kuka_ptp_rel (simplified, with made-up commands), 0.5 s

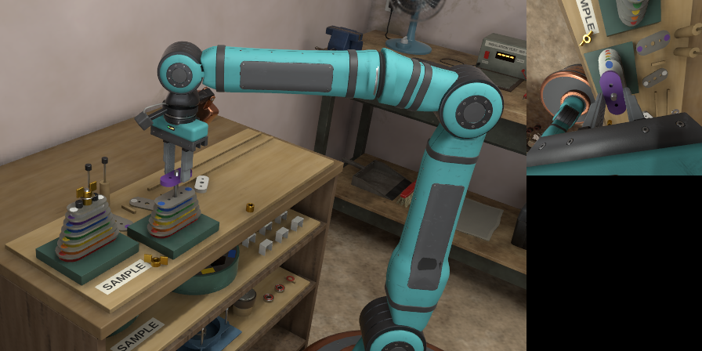R joints -41 -7 100 0 86 125, 460 342 162, 0 0 -100, 99 10 0, 32. Camera -362 1136 772, 53 -71 -47, -76 -64 10

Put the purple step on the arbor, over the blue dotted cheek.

PTP_REL {A1 -0.02, A2 -0.02, A3 3.67, A4 0.00, A5 -3.64, A6 0.02}
GRIP(22.4)
